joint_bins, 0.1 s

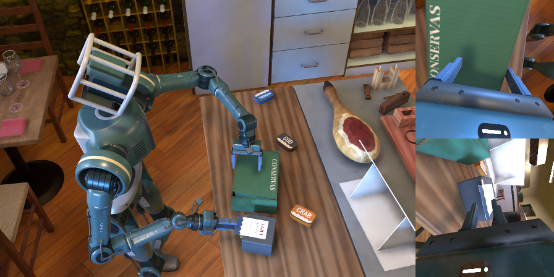R joints -13 20 -24 115 -32 -27 -39, 465 -151 928, 95 16 -25, 26 -3 97, 30. L joints 76 36 -89 89 88 -71 -41, 499 119 961, 1 -25 -97, -100 3 -1, 96. Torso joints 491. Base. Camera 591 -1075 2381, -14 68 -72, 99 14 -7

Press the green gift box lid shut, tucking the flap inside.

131 126 128 124 128 129 128 69 127 126 128 124 129 127 126 247 128 128 128 128
